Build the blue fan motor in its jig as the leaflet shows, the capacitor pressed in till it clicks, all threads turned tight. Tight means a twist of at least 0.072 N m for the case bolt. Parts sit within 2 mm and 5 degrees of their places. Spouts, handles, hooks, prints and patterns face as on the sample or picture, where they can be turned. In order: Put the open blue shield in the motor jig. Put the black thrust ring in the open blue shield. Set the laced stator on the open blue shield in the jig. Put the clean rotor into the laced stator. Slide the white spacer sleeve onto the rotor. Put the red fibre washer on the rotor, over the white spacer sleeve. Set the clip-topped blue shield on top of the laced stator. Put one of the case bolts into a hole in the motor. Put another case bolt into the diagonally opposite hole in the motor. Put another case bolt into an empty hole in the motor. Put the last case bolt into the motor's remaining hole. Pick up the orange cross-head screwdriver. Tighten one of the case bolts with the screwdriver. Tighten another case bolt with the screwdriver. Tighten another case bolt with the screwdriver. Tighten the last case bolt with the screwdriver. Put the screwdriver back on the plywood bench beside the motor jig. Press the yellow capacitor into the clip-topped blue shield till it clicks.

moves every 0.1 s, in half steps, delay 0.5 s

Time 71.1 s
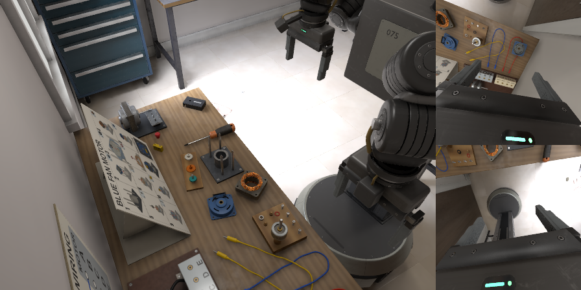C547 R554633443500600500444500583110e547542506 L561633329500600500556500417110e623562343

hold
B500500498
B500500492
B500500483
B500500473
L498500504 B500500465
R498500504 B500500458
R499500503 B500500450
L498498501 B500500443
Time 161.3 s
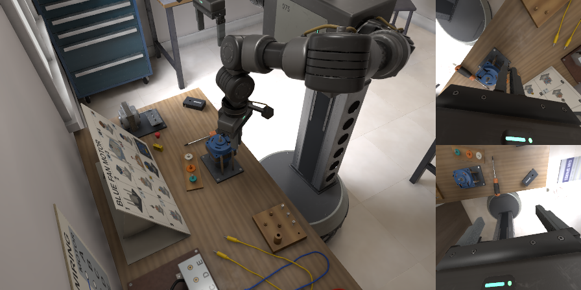C547 R489633489500600500446500584110e484542552 L502675417500600500452500412008e545583379

L464568537500484500500e456548539
L485566514498490501500
L497548502
L501524497501498502500
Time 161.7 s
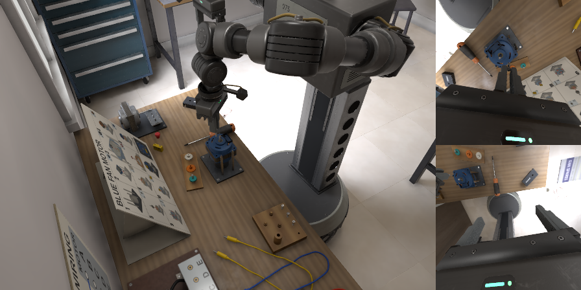C547 R489633489500600500446500584110e484542552 L487676433501600500463501407008e530586395

L502508499
hold
hold
hold
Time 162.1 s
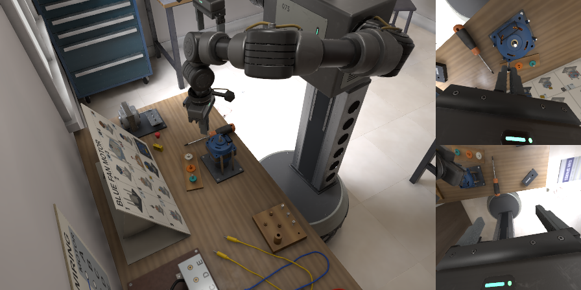C547 R489633489500600500446500584110e484542552 L482688438501600500471500404008e524595400

L500502500
L500506500
L500512500
L500512500
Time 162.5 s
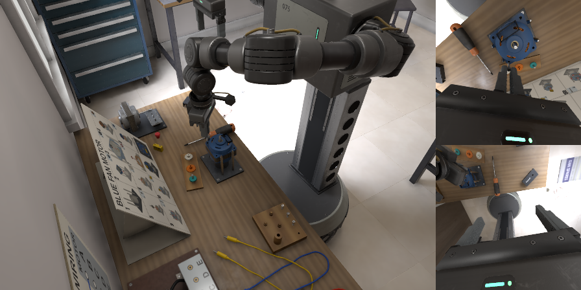C547 R489633489500600500446500584110e484542552 L482689438500600500471500404008e524596400

L500512500
L500512500
L500512500
L500512500
L500512500
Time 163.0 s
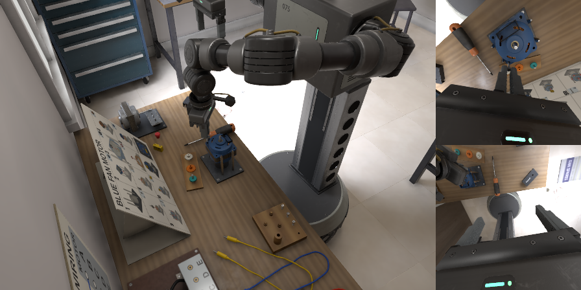C547 R489633489500600500446500584110e484542552 L482691438500600500471500404008e523597400

L500512500
L500510500
L502508499
hold
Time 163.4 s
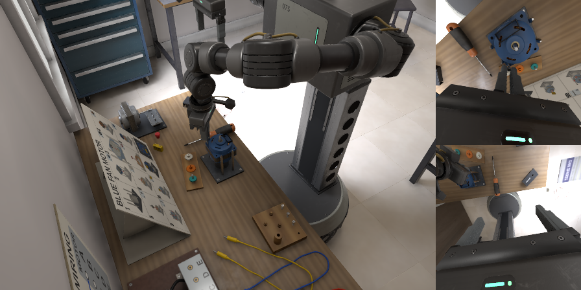C547 R489633489500600500446500584110e484542552 L482694438500600500471500404008e523599399

hold
hold
L500500500500500500505
hold
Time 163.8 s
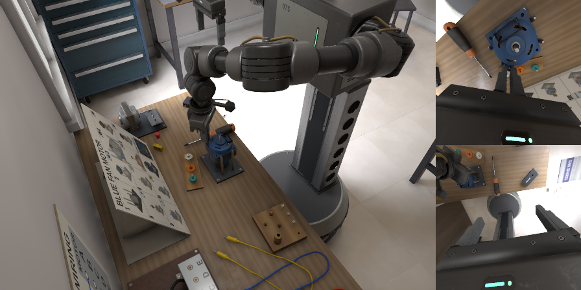C547 R489633489500600500446500584110e484542552 L482696438500600500471501404008e522601399

hold
hold
hold
hold
L500478500
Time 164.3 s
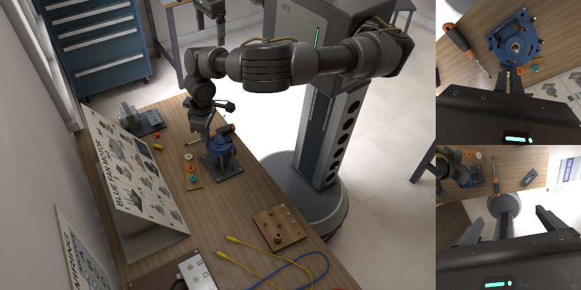C547 R489633489500600500446500584110e484542552 L482696438500600500471501404013e522601399

L505458497500500500513
L522442479e528450477
L544442458
L562458437
L572478427500498500500
L576492422
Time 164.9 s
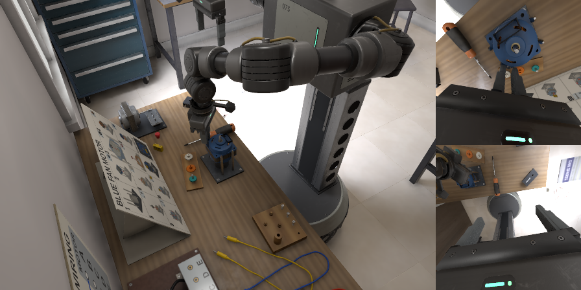C547 R489633489500600500446500584110e484542552 L482694438500600500471500404013e523598399

L576496422
L578500425e577492431
L578500425
L579500422499498498500
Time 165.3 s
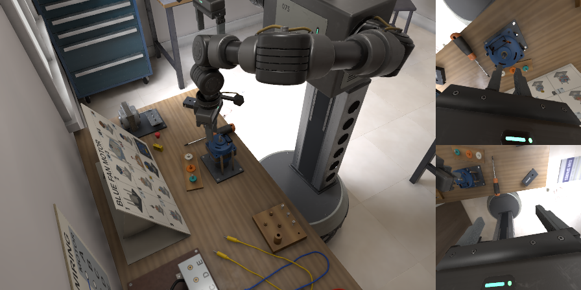C547 R489633489500600500446500584110e484542553 L492684429500600500471500404026e534591386

L579500422
L577502423
L577500423e599502450
L579500422500498500500e604504456
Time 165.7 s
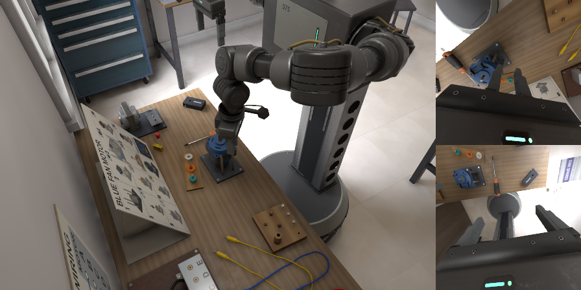C547 R489633489500600500446500584110e484542553 L508683413500600500472500404026e550589371

L577502423e606510462
L575514424
L571530429
L558556442499498498500
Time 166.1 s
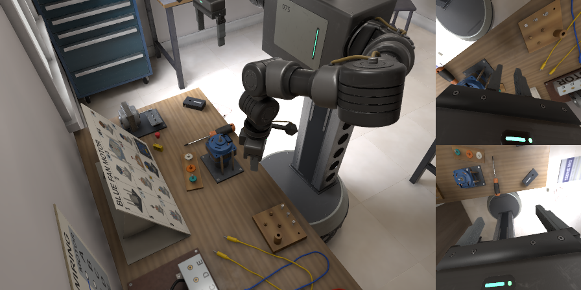C547 R489633489500600500446500584110e484542553 L524683396500600500473500404026e570591359

L543578456
L526592474
L511590488498498501500e496550490
L502572496
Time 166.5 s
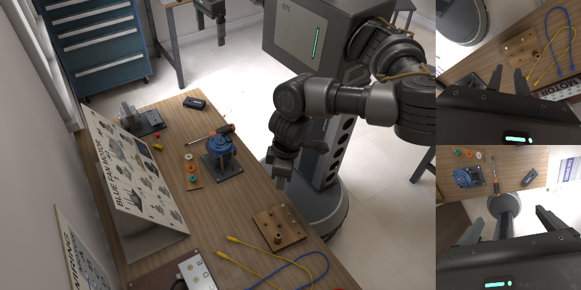C547 R489633489500600500446500584110e484542553 L539685381500600500474500404026e591595352

L500546500
L501522502e501524497
L500508500
L500500500
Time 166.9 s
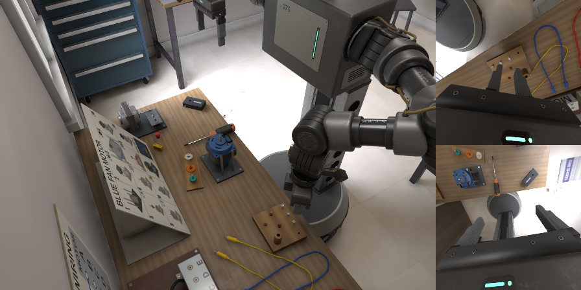C547 R489633489500600500446500584110e484542553 L547702373500600500474500403026e596607348

hold
hold
hold
L500512500
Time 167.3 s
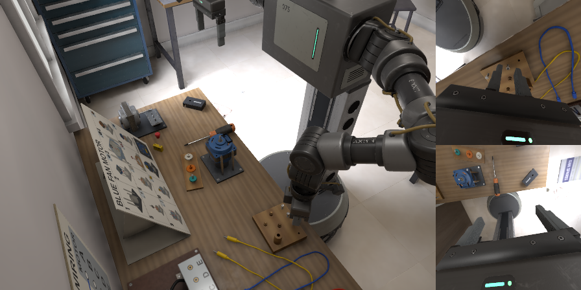C547 R489633489500600500446500584110e485542553 L548710372500600500475500403026e595612348

L500524500
L500528500
L500522500
L500512500
hold
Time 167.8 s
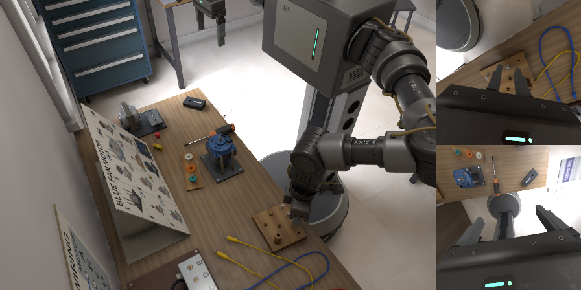C547 R489633489500600500446500584110e485542553 L548710372500600500475500403026e595612348

hold
L500500500502500499482
hold
hold
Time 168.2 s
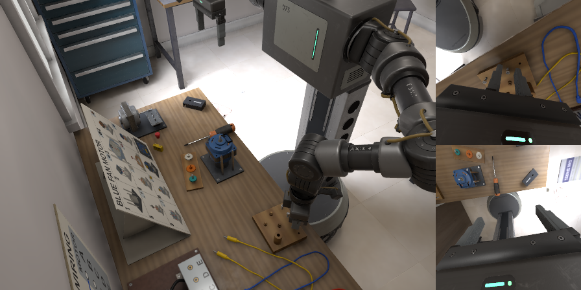C547 R489633489500600500446500584110e485542553 L548716372500600500475500403026e594615347

hold
L499498503500500500497
hold
L500500500
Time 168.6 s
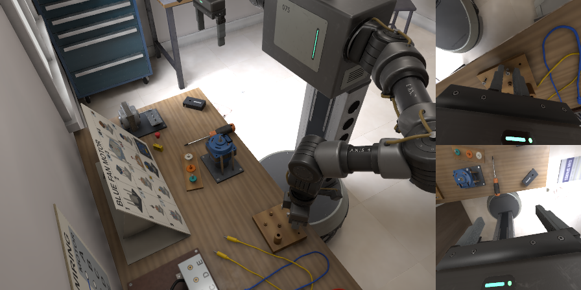C547 R489633489500600500446500584110e485542553 L548716372500600500475501403008e594615348

hold
L500500500
hold
L500488500
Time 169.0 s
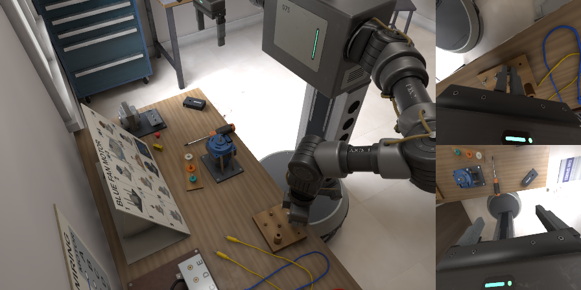C547 R489633489500600500446500584110e485542553 L548716372500600500475501403007e594615348

L500468500
L500442500
L500418500
L500402500
L500392500500502500500
L499388503e515424517
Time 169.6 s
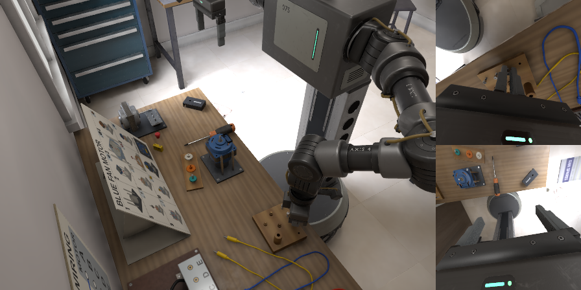C547 R489633489500600500446500584110e485542553 L548713372500600501475501403007e594614348

L497388507499502498500e510416520
L482402523e486410527
L462430552e454424531
L446460576e423440532
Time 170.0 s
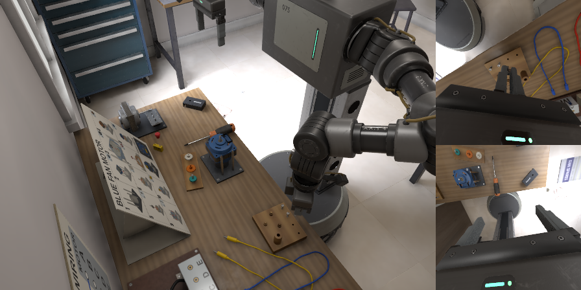C547 R489633489500600500446500584110e485542553 L547694372500600500475500403007e599604349

L438484589500502500500e404462532
L434496594e395474535
L434500594e393480541
L434500594503502501500e397484546
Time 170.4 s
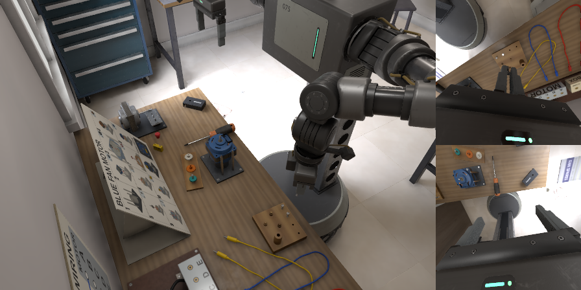C547 R490633489500600500446500584110e484542552 L544674377500600500474500403007e597587354

L434500594e399486554
L434500594
L435500593
L434506591500502500500
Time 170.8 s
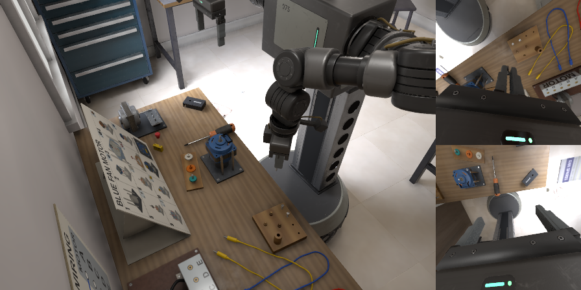C547 R489633489500600500446500584110e484542552 L531672396500600499473499404007e576580362

L438516589
L449540572
L469570545
L486580518
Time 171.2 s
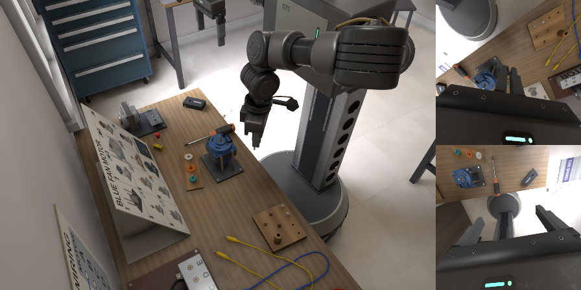C547 R489633489500600500446500584110e484542552 L517672415500600500472500404007e555578374

L495566503
L501538497501502502500
hold
L501502502
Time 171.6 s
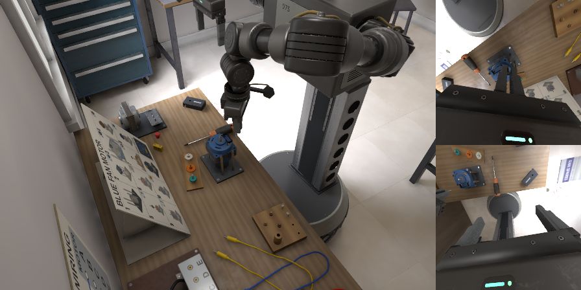C547 R489633490500600500446500584110e484542552 L507680430501600499471500404007e539584385

hold
hold
hold
L502504499
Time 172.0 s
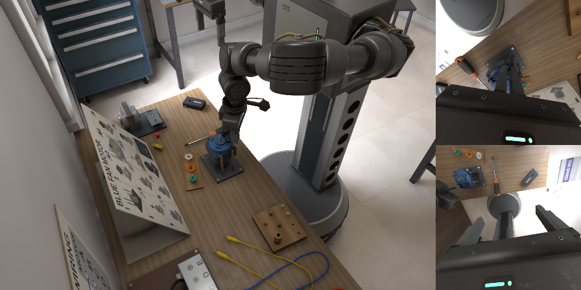C547 R489633489500600500446500584110e484542552 L506690431500600500471500404007e535591385

L502508499
L500512500
L500512500
L500512500
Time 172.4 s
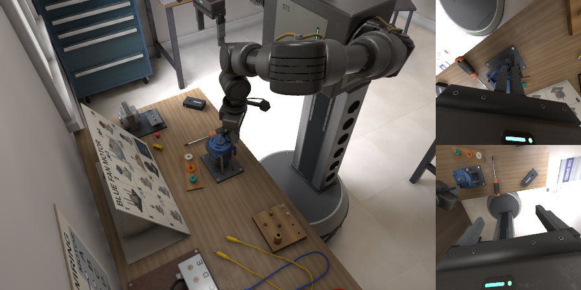C547 R489633489500600500446500584110e484542553 L506690431500600500471500404007e535591385

L502512499
L502512499
L500512500
L500512500
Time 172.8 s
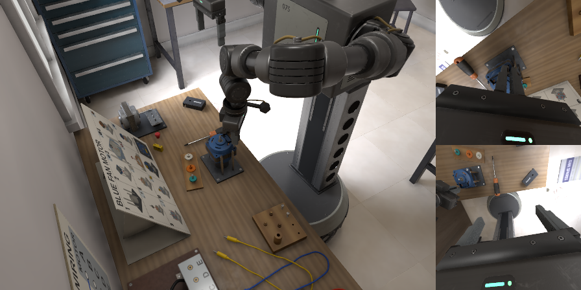C547 R489633489500600500446500584110e484542553 L506692431500600500471500404007e534593385

L500512500
L500510500
L500506500
hold
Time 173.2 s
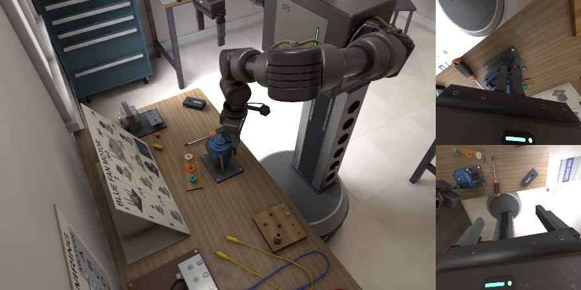C547 R489633489500600500446500584110e484542553 L507694431500600500471500404007e534595385

hold
L500500500500500500505
hold
hold
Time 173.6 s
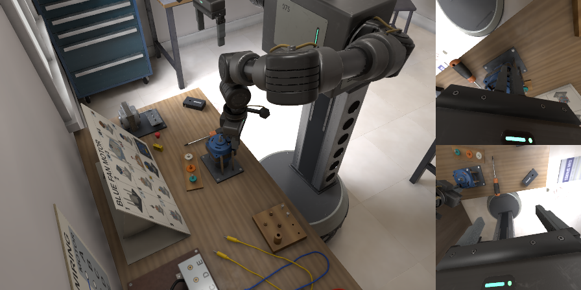C547 R489633489500600500446500584110e484542553 L507696431500600500471500404007e533597384

hold
hold
hold
L500480500
L503460498500502500513
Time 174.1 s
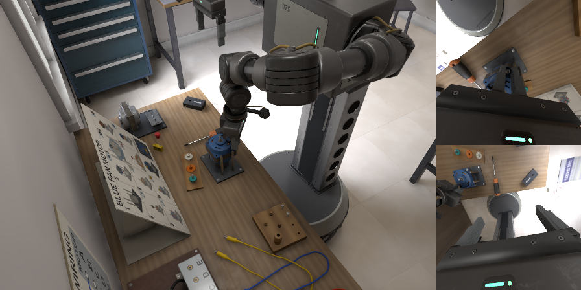C547 R489633489500600500446500584110e484542553 L507696431500600500471500404012e533597384

L513460483500512500500
L529476463500526500500
L540496444500534500500e548488456
L549512431500536500500e554500447
L553522427500538500500e560512441
L556528424500538500500e565520438
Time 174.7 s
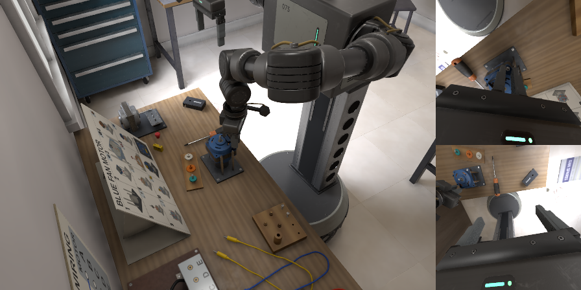C547 R489633489500600500446500584110e484542552 L507691430500600500469500405012e536593383

L556528424500538500500e568522443
L558528423500538500500e575522443
L558528423500538500500
L558530423500538500500
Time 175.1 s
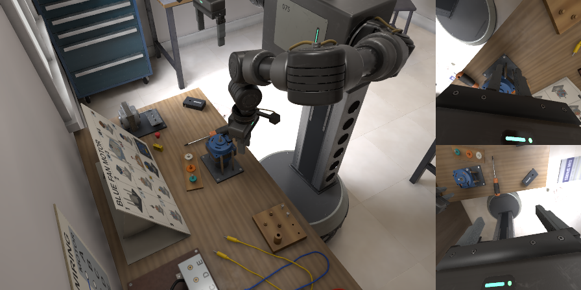C547 R489632489500600500446500584110e484542553 L515691418500600500448500415025e547592372

L555530426498538501500
L551532428497538499500e586544456
L547534435499536498500
L540538444499534498500
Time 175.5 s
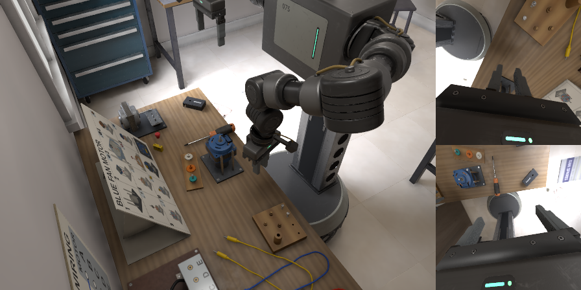C547 R489633489500600500446500584110e484542553 L527697403500600501427500432025e563597360

L527534464500526500500
L513526483498518501500
L504514495
hold
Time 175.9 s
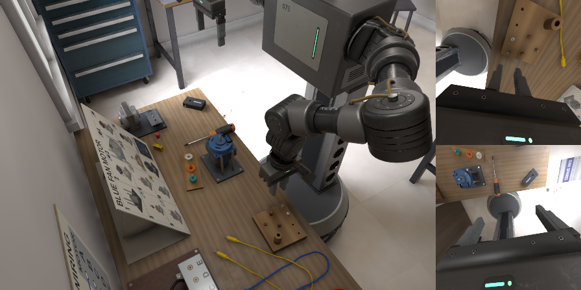C547 R489633489500600500446500584110e484542552 L538704387500600500411500454025e580606351

L500500500500500500500
hold
hold
L498512501e499518498
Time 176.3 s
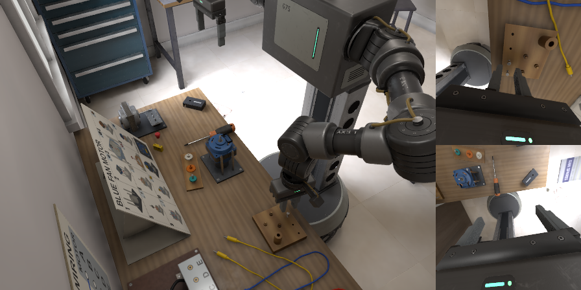C547 R489633489500600500446500584110e484542552 L543710381500600500405500470025e585610349

L498524501e501536497
L498528501
L500522500
hold
